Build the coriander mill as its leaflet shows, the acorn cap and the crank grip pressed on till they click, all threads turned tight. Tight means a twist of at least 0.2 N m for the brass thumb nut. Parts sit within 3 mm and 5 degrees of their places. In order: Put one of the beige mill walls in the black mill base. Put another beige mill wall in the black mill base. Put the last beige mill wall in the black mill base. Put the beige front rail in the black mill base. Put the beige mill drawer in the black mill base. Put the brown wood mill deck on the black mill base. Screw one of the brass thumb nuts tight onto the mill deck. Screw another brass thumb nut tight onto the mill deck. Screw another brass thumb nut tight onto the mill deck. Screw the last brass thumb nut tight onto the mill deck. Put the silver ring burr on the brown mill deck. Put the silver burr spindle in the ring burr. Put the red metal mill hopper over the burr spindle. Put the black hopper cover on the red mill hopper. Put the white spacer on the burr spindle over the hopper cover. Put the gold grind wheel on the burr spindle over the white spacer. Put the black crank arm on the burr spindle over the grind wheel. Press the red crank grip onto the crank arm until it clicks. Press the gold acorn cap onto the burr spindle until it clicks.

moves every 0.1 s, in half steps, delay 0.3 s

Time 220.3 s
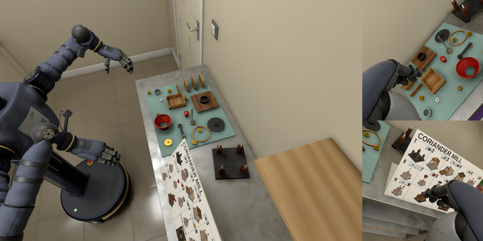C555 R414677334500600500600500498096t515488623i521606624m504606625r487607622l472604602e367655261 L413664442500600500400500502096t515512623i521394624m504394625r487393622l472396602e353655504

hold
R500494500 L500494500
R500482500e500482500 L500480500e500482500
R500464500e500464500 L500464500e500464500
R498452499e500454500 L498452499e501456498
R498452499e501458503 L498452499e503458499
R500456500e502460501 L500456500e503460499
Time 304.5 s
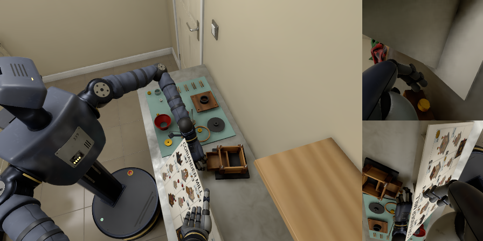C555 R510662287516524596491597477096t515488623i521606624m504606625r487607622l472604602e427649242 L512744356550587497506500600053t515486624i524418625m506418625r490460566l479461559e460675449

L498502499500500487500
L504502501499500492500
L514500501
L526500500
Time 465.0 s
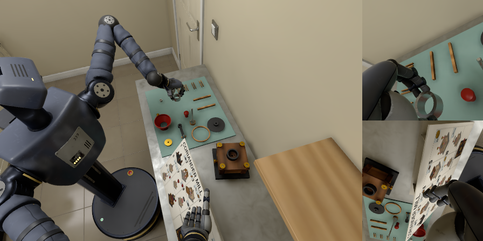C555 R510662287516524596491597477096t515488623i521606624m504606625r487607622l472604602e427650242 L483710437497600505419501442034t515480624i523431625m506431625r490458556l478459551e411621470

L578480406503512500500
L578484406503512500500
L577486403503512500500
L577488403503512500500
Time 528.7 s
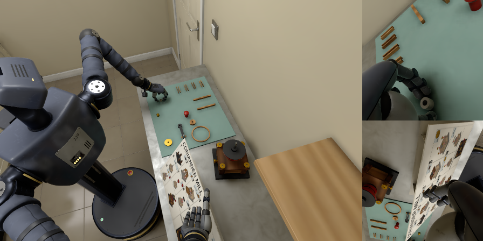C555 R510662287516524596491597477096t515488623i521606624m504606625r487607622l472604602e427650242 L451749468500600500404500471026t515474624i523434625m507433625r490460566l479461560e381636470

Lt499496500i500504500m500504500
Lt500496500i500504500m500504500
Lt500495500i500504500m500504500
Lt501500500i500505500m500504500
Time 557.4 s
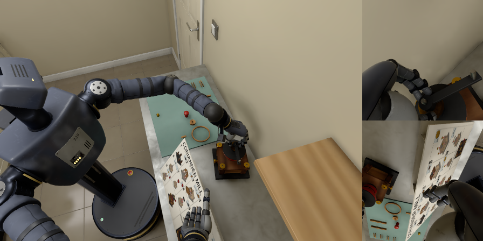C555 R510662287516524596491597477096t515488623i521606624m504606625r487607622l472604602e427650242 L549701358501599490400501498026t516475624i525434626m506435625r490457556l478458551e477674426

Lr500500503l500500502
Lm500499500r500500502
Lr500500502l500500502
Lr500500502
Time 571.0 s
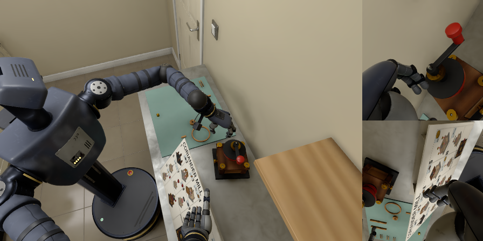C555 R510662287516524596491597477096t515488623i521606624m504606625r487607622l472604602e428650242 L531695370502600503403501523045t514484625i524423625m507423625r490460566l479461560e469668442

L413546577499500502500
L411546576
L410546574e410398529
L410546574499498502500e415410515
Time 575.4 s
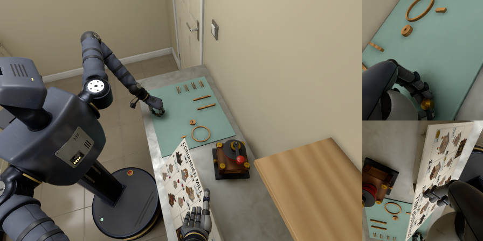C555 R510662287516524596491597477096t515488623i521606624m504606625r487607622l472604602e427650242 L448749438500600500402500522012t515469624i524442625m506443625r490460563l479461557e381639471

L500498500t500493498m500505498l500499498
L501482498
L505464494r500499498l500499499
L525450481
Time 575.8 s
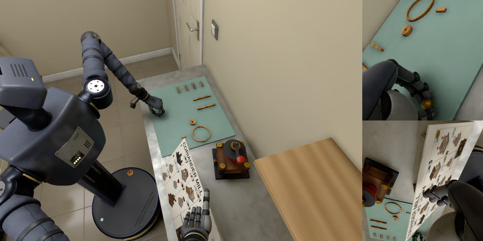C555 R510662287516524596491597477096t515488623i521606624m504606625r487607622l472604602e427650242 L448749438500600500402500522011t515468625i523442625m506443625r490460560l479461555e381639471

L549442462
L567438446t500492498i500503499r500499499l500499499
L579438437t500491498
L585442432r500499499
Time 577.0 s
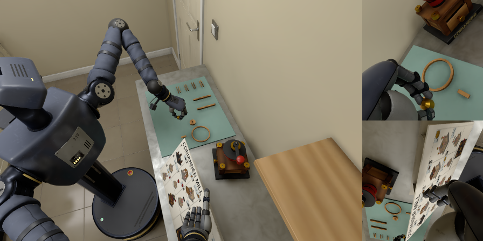C555 R510662287516524596491597477096t515488623i521606624m504606625r487607622l472604602e427650242 L486717408499600501402499522011t515469625i524442625m506443625r490458557l478459552e422627470

L589452427
L589454427501502498500
L592456427t500491497i500503499m500505498
L592458427t500490497i499504499m500506498l500500499
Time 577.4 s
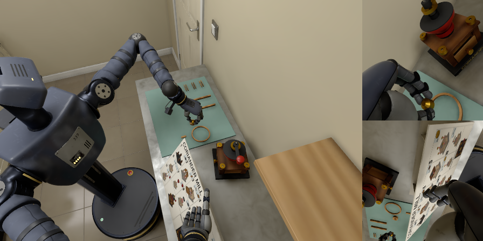C555 R510662287516524596491597477096t515488623i521606624m504606625r487607622l472604602e427650242 L506706392500600500402499522011t515469625i524442625m506443625r490458557l478459552e441647467

L590460426t500489497m500506497r499499499e587538400
L590462426
L591466428
L578480439
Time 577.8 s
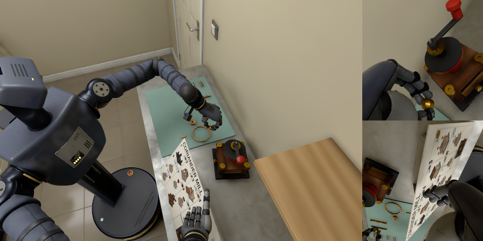C555 R510662287516524596491597477096t515488623i521606624m504606625r487607622l472604602e427650242 L526696376499600500403499523011t515468624i524442625m506443625r490458557l478459552e462669449

L561494454
L536510472
L516522489
L504518501t500491498i500503499
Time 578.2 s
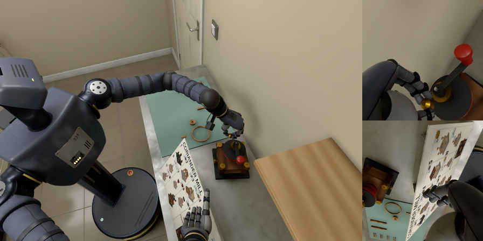C555 R510662287516524596491597477096t515488623i521606624m504606625r487607622l472604602e427650242 L544689361499600501403499523010t515468624i523442625m506443625r490457556l478459551e477671427

Lt500493498i500502499m499505498
hold
Lr500500501l501500501
hold
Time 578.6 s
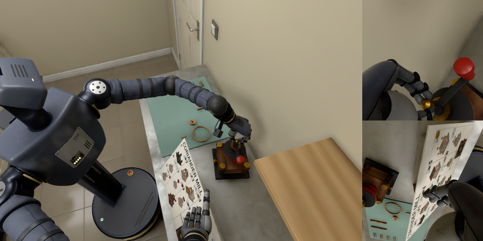C555 R510662287516524596491597477096t515488623i521606624m504606625r487607622l472604602e427650242 L550692357500600501403499523010t515468624i523442625m506443625r489457556l478459551e479672422

hold
hold
L499500502
hold
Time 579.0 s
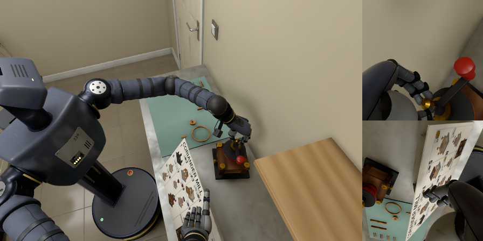C555 R510662287516524596491597477096t515488623i521606624m504606625r487607622l472604602e427650242 L550692357500600501403500523011t515468624i524442625m506443625r490457557l478458552e479672422

L500500500
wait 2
L500502500504500501500
L500506497508500503500
L500508497508500503500
L501510498
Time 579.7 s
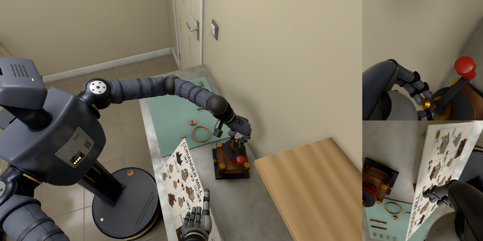C555 R510662287516524596491597477096t515488623i521606624m504606625r487607622l472604602e427650242 L550693357500600501403500523011t515468624i524442625m506443625r490457557l478458552e479672423

L500510500502500501500
L499512502
L499512502
L500508500
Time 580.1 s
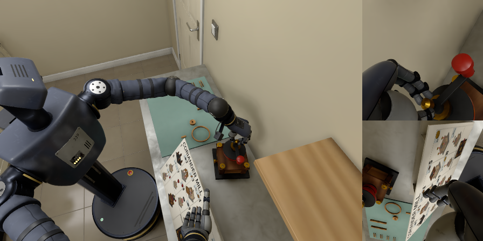C555 R510662287516524596491597477096t515488623i521606624m504606625r487607622l472604602e427650242 L550694357498600505403497523011t515468624i524442625m506443625r490457557l478458552e480672421

hold
hold
hold
Lt499496499i500501500m500502499
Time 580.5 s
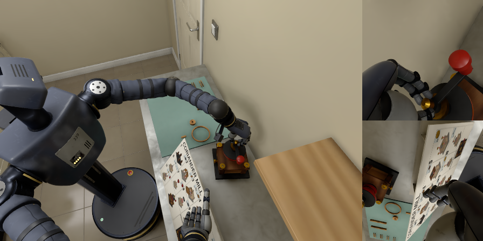C555 R510662287516524596491597477096t515488623i521606624m504606625r487607622l472604602e427650242 L550697357498600506403497523011t515468624i524442625m506443625r490457557l478458552e480673421

Lt500501500i500501500m500501500
Lt500502500i500498500m500498500
Lt500503500i500497500m500497500
Lt500503500i500495500m500496500
Lt500506500i500492500m500491500r500500502l500501502
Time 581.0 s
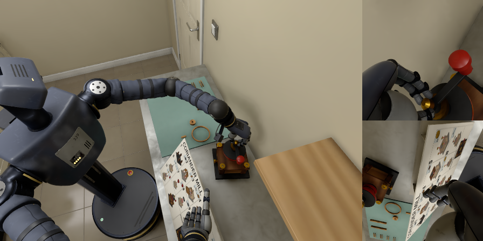C555 R510662287516524596491597477096t515488623i521606624m504606625r487607622l472604602e427650242 L550697357498600506403497523012t515469624i524442625m506443625r490457557l478458552e480673421

Lt500503500i500493500r500502503l500502503
Lr500501503l500501502
Lm501497500r500503504l501502503
Lr500502504l501502503
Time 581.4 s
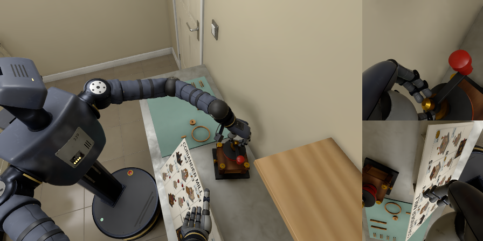C555 R510662287516524596491597477096t515488623i521606624m504606625r487607622l472604602e427650242 L550697357498600506403497523020t515473625i524437625m506438625r490457557l478459552e480673421

hold
Lr500500502l501500502
Lr500500502
hold
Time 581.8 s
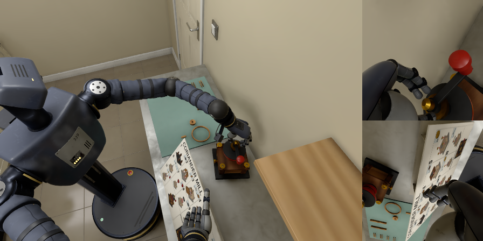C555 R510662287516524596491597477096t515488623i521606624m504606625r487607622l472604602e427650242 L550697357498600506403497523028t515475625i524432625m506432625r490460562l479461556e480673421

L497494500498500499500r500500502l500500501
L496484502494500498500l500500501
L495476504492500497500
L496476502494500498500l500499501
L497484500496500499500
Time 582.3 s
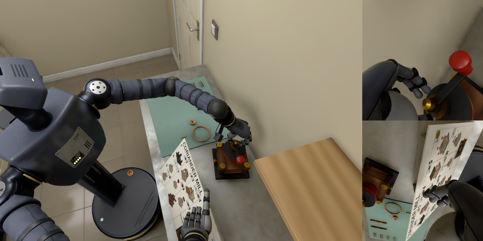C555 R510662287516524596491597477096t515488623i521606624m504606625r487607622l472604602e427650242 L549696357498600504403497523028t515475625i524432625m507432625r490460565l479462558e480673421

hold
L500500500
hold
hold
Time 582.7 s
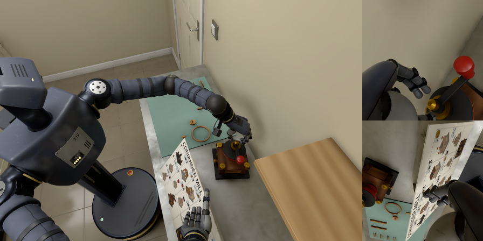C555 R510662287516524596491597477096t515488623i521606624m504606625r487607622l472604602e427650242 L549692357500600500403500523028t515475625i524432625m507432625r490460566l479461560e479672423

Lt500494500i500505500m500505500
L499502502
Lm500505500
L500500500t500495500i500505500m500505500
Lt500495500i500505500m500505500
Lt500495500i500505500m500505500
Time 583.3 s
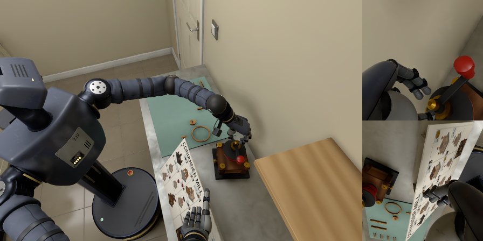C555 R510662287516524596491597477096t515488623i521606624m504606625r487607622l472604602e427650242 L549692358500600500403500523021t515471625i524436625m507435625r490460566l479461560e479672423

Lt500495500i500505500m500505500
Lt500495500i500505500m500505500
Lt500495500i500505500m500505500
Lt500495500i499506500m500506500
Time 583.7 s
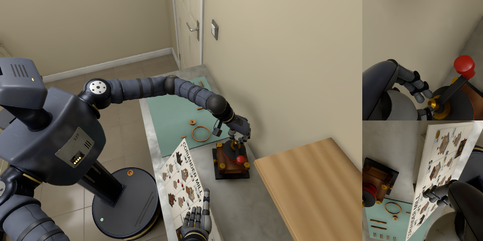C555 R510662287516524596491597477096t515488623i521606624m504606625r487607622l472604602e427650242 L549692358500600500403500523009t515465625i524441625m507441625r490460566l479461560e479672423

Lt500497499i499502499m500502499
Lt500493497i499504498m499504498r500499498l500500498
Lt501492497i499504498m499504498r500500497l501500497
Lt500495499i500503500m500503500
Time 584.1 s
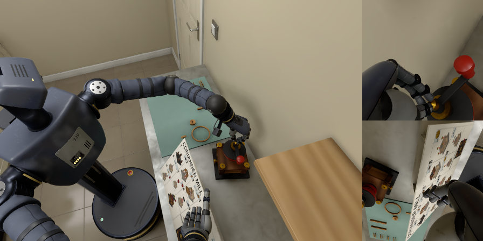C555 R510662287516524596491597477096t515488623i521606624m504606625r487607622l472604602e427650242 L549692358500600500403500523000t515460625i524447626m507447626r490460566l479461560e479672423

Lm500502500r500500497l501500497
hold
L500500500498500499500r500499498l500499498
L500506500
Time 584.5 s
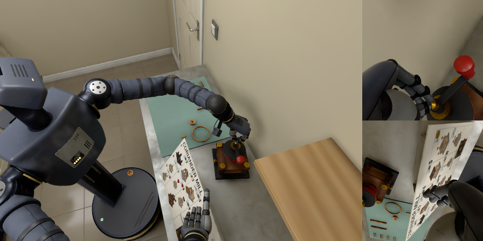C555 R510662287516524596491597477096t515488623i521606624m504606625r487607622l472604602e427650242 L549692358500600500403500523000t515457624i524449625m506449625r490460563l479461557e479672423

L500512500r500499499
L498514499
L498514499t501494498i499503499m500503499
L500518500t501493498m500503499r500499499
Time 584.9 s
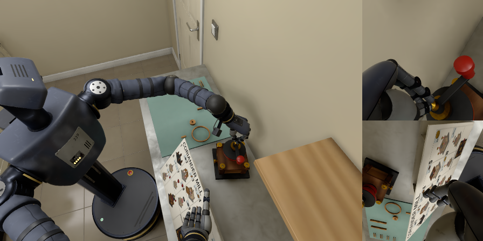C555 R510662287516524596491597477096t515488623i521606624m504606625r487607622l472604602e427650242 L549693358500600500403500523000t515458624i524449626m506449625r490460561l479460555e479673423

L500522500r500499498l500500499
L500522500l500499498
L500526500r500499498
hold
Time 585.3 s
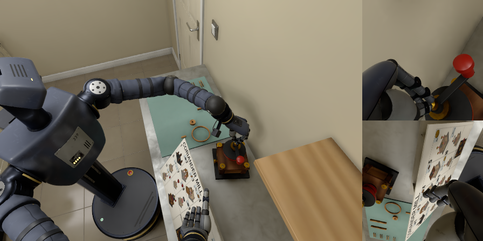C555 R509661287516524596491597477096t515488623i521606624m504606625r487607622l472604602e427650242 L549694357501600499403501523000t515458624i524449626m506450625r490459560l479460555e478673424

hold
L500518500
L500508500
L501498498
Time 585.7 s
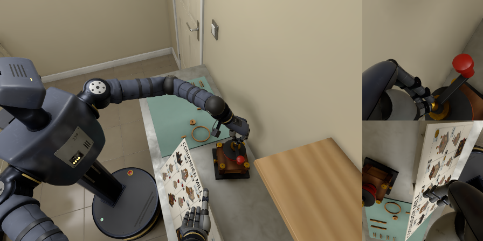C555 R509661287516524596491597477096t515488623i521606624m504606625r487607622l472604602e427650242 L549694357502600499403502523000t515458624i524449626m506450624r490458558l478459553e478674424

L500490500
L498488499
Lt500495498m500502499r500501501l500501501
Lt500494498
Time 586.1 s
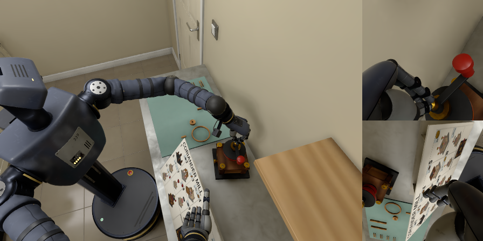C555 R510662287516524596491597477096t515488623i521606624m504606625r487607622l472604602e427650242 L549693357500600500403500523000t515457624i524449626m506449625r490458558l478459553e479673423

hold
Lm500503499
hold
hold
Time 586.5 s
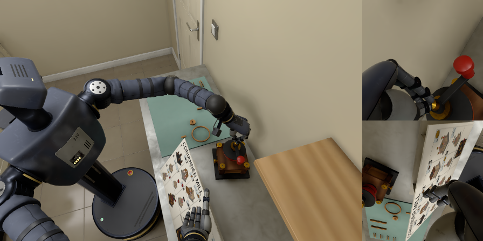C555 R510662287516524596491597477096t515488623i521606624m504606625r487607622l472604602e427650242 L549692357500600500403500523000t515457624i524449626m506449625r490459559l478460554e479673423

Lt500497499i499502499m500502499r500500501l501500501
Lr500500502l501500502
Lr500500503
Lt500496499
Lt500495499
hold
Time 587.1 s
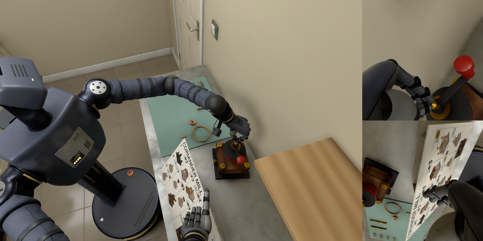C555 R510662287516524596491597477096t515488623i521606624m504606625r487607622l472604602e427650242 L549692357500600500403500523000t515458625i523449625m507449626r490459560l479460555e479673423

hold
Lt500496498l500501501
Lr500501501
Lt500496499m499502499
Lt500495499
Lr500500499
Ll500499499
Lt500496498
Ll501500500
hold
Lt501495499
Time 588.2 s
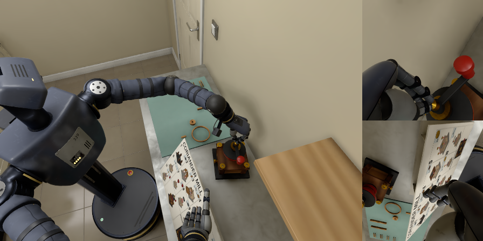C555 R510662287516524596491597477096t515488623i521606624m504606625r487607622l472604602e427650242 L549692357500600500403500523000t515458625i524449626m506449626r490459562l478460556e479673423

Li500503499l500500499
L500486500t501497499i500501499m500500499l500499500
L500468500t500504500i500495500m500495500r500500502l500500502e506480499
L500446500t500510500i500490500m500490500l500501503
L499428502t500511500i501489501m500490500
L498428499i500493500r499500502l500500502
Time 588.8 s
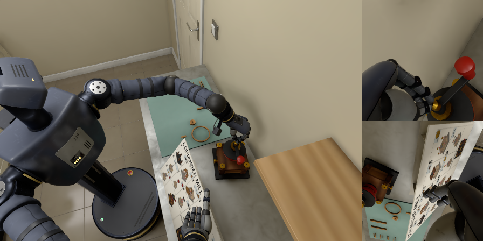C555 R510662287516524596491597477096t515488623i521606624m504606625r487607622l472604602e427650242 L549690357500600500403500523000t515458624i524449625m506449625r491459562l479460556e479672423

L498438499l500500501
L500454500r500500502
L500468500
L500482500
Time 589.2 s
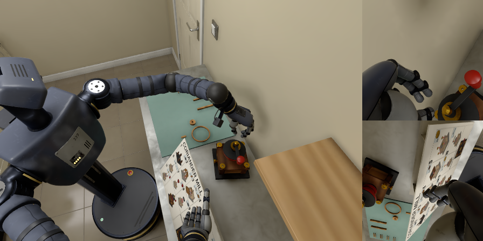C555 R510662287516524596491597477096t515488623i521606624m504606625r487607622l472604602e427650242 L549676357500600500403500523015t515468624i524438626m506438625r490460565l479461559e482666421

hold
hold
hold
hold
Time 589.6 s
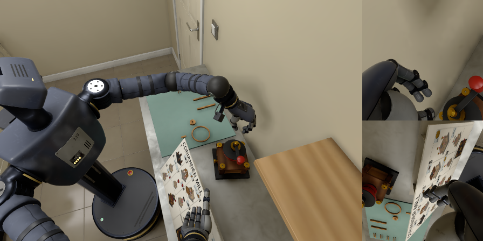C555 R510662287516524596491597477096t515488623i521606624m504606625r487607622l472604602e427650242 L549670357500600500403500523015t515469624i524438625m506438625r490460566l479461559e483662419

hold
hold
hold
hold
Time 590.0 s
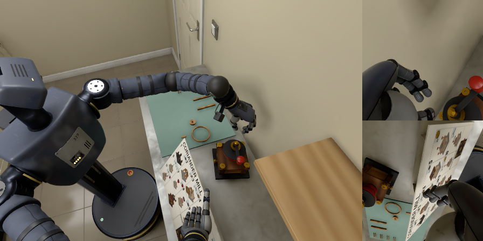C555 R510662287516524596491597477096t515488623i521606624m504606625r487607622l472604602e427650242 L549670357500600500403500523015t515469624i524438625m506438625r490460566l479461559e483662419

hold
hold
hold
hold
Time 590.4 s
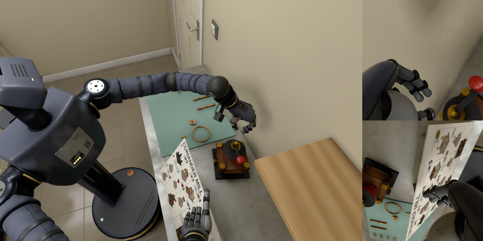C555 R510662287516524596491597477096t515488623i521606624m504606625r487607622l472604602e427650242 L549670357500600500403500523015t515469624i524438625m506438625r490460566l479461559e483662419

done
